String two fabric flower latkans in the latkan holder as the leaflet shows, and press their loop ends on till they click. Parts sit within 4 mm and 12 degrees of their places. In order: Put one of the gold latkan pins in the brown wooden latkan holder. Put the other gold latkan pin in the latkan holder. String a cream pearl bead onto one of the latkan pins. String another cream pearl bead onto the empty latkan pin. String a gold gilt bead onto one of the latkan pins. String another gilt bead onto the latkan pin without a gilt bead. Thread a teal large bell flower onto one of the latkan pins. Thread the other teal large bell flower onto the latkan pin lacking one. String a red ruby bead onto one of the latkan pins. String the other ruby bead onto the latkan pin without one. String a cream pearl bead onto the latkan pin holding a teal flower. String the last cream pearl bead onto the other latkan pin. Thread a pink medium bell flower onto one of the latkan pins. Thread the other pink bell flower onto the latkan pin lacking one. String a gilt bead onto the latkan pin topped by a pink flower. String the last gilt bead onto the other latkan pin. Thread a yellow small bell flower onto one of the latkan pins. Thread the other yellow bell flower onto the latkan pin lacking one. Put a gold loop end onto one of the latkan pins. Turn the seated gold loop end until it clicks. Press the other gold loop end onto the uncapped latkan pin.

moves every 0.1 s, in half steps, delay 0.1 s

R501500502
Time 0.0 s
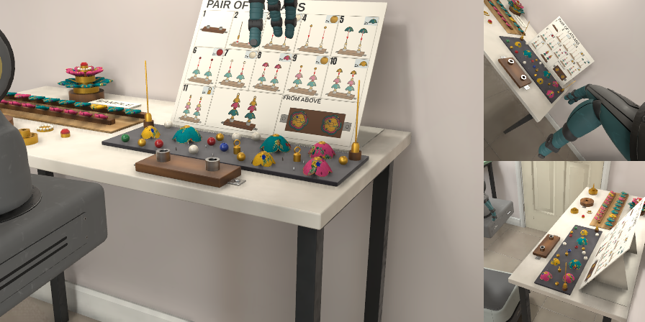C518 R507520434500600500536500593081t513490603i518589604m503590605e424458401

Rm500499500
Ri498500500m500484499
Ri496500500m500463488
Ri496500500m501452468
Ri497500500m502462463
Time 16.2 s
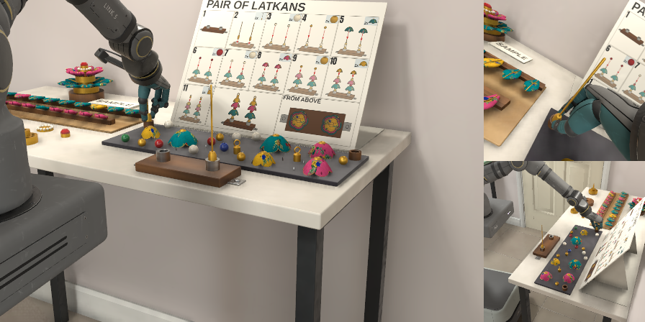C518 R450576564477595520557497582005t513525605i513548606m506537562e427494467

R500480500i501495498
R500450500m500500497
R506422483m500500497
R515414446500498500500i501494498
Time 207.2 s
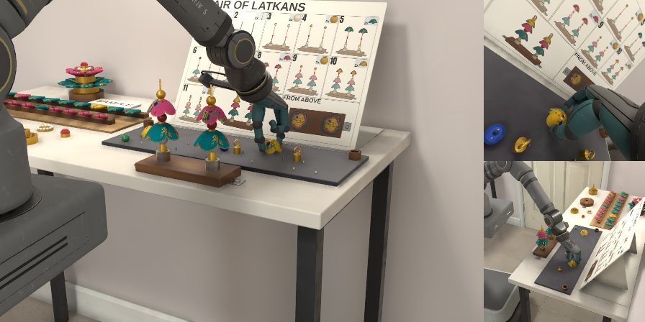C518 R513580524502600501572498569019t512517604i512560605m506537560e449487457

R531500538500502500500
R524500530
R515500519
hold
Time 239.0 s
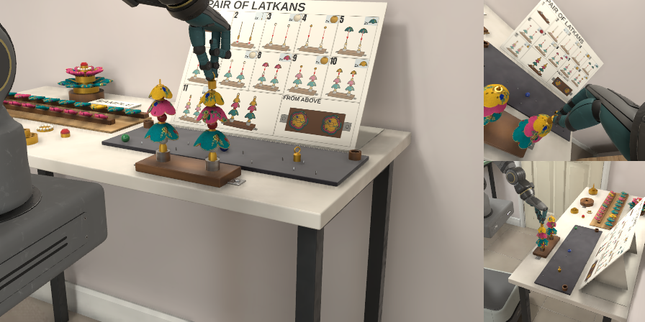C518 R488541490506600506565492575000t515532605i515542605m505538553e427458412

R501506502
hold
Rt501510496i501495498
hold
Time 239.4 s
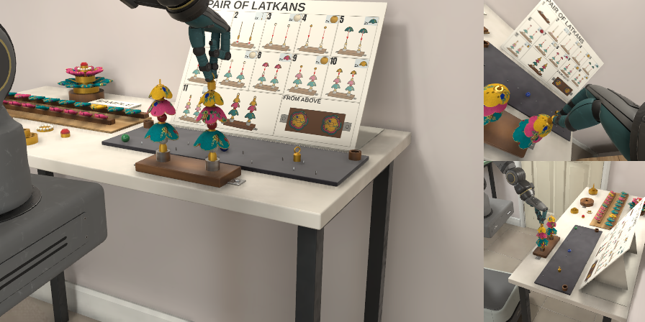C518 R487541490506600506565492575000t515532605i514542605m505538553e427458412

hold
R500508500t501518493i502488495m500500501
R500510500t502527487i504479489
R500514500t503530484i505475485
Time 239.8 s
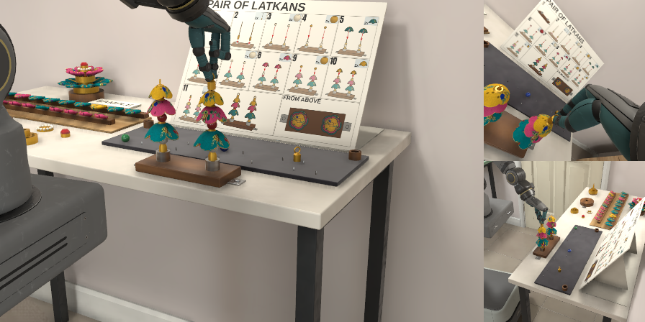C518 R487541490506600506565492575000t515532604i515542605m505538553e427458412

R502516499i504474484m500500499
R502518499
R501520497t505527486
R499520498
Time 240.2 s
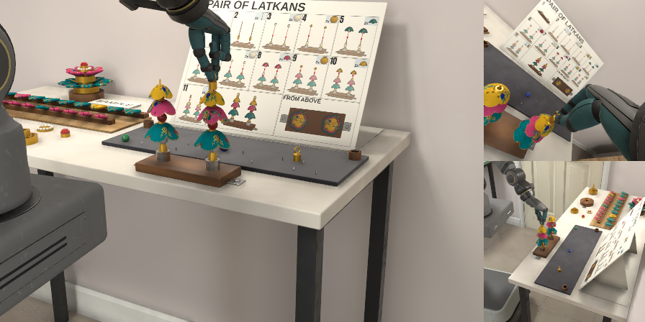C518 R488542490506600506565491575000t513535603i514543605m505538553e428458413

Rt503526486i506471483
hold
R500520500
hold
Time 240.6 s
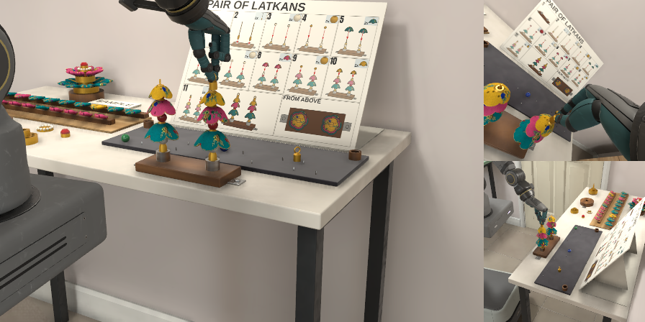C518 R487542490506600507565491575000t512535603i514543606m505538553e427458412

hold
R500516500495498503500t502514494i503484493
R500510500495496503500t501500500i500499500
R497502499494494506500t501499500i500501500
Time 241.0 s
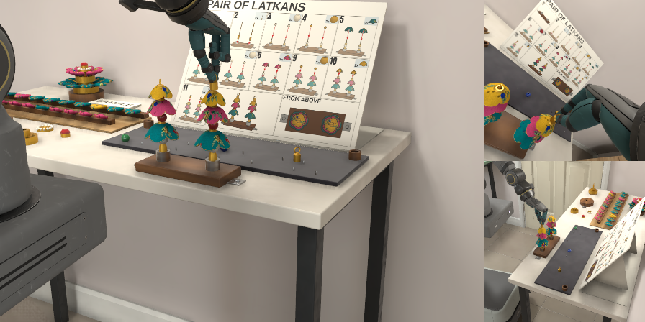C518 R487542490506600506565491575000t512535603i514544606m505538553e428458413

R497496499493492508500t501498500i500501500
R498494501t501498500i500502500
Rt500498500i500502500
Rt500491500i499510499m500499504
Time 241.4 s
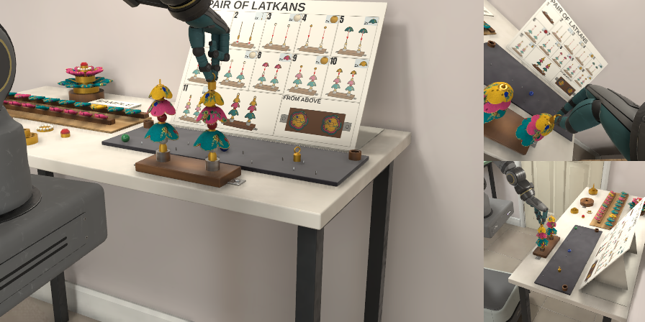C518 R487541489503600503562496578000t512532604i514546606m505538553e428458413

Rt500490500
Rt500493501i499507500m500499507
hold
Rm500501503
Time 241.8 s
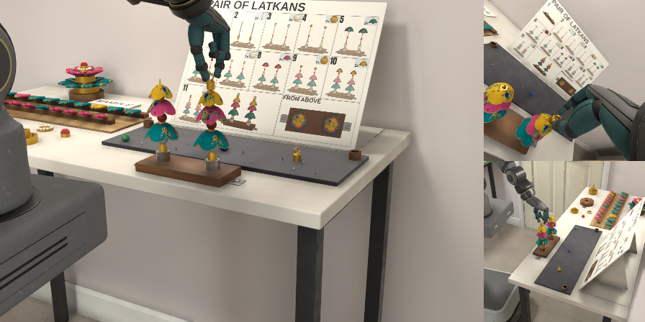C518 R487541490502600503562496578009t512524604i513554605m505536557e428458413

Rm500500502
Rt501501500m500500502
Rm500500502
hold
hold
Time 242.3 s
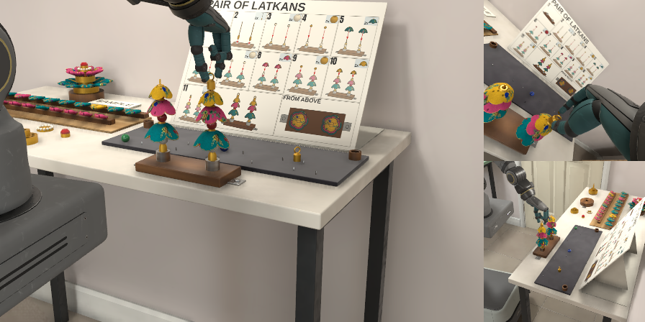C518 R487541490502600503562496578009t513524605i513555606m505537562e428458413

R499500503
hold
hold
hold
hold
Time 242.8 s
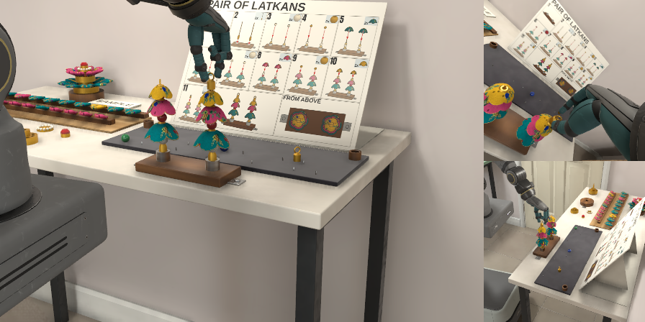C518 R487541490502600503562496578009t513524605i513555606m505537562e428458413

Rt500505500i501493500
hold
Rt500505500i501493500
Rt500505500i501493500
Rt500505500i501493499
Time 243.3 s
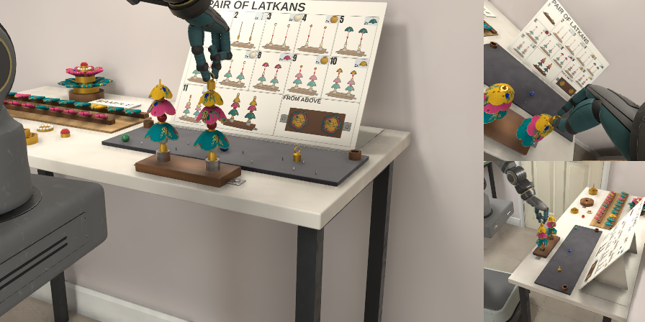C518 R487541490502600503562496578001t513529605i514548606m505537562e428458413

Rt500505500
Rt500505500
Rt500504499i500496499
Rt501507497i501492497m500500498
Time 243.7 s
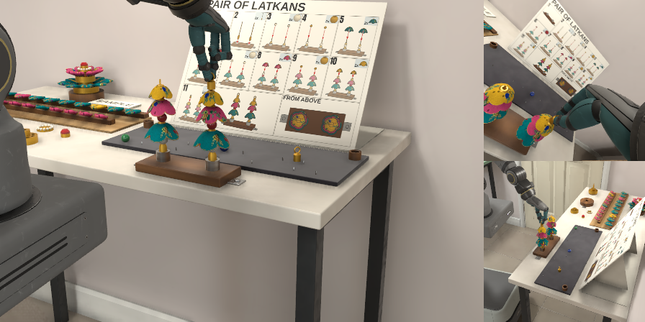C518 R487541490502600503562496578000t513532605i514544606m505537562e428458413

Rt501508496i502490496m500500497
Rt501509497i502489496
Rt501510497i501491497m500500497
Rm500500497
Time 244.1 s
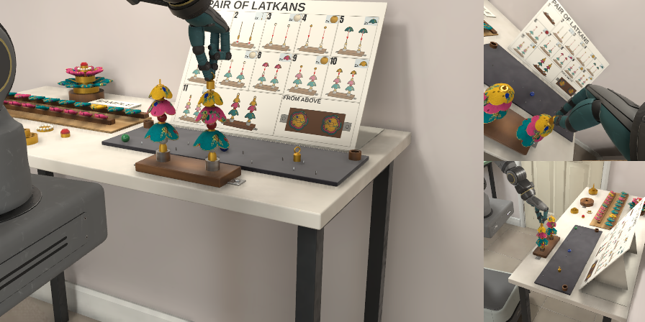C518 R487541490502600503562496578000t513533604i515543605m505537559e428458413

hold
hold
R502502499m500500498
R502504499
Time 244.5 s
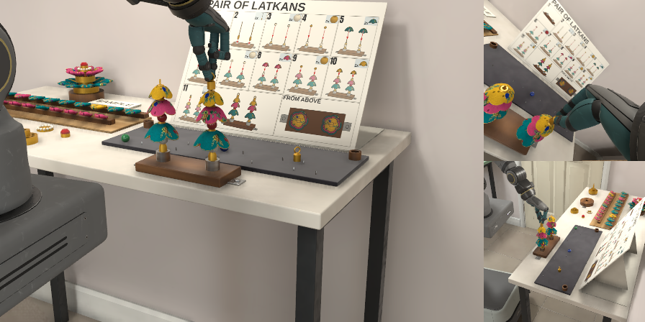C518 R487541490502600503562496578000t513532605i514543605m506537557e428458413

R502506499
R500506500m500500498
hold
hold
R500510500t502513495i502489495m500501499
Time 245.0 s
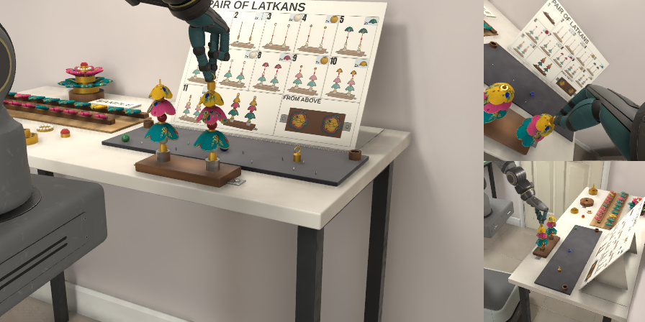C518 R487541490502600503562496578000t512533605i514542605m506537554e428458413

R500516500t503522491i504480491m500501500
R500520500t505530485i506472484
R500524500t505529485i506471483
R499528498
